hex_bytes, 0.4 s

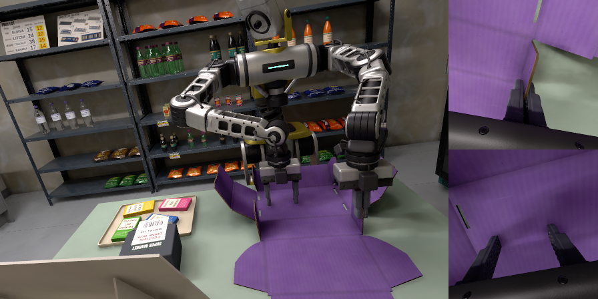R 107 443 685, 0 100 -1, 100 0 -8, 66. L 265 405 535, -1 100 -6, 100 1 -8, 3. Base. Camera 457, -5 35 93, 99 15 0

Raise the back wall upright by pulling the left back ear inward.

80080080080080080065F8447F07AB7FA851809F77800800800
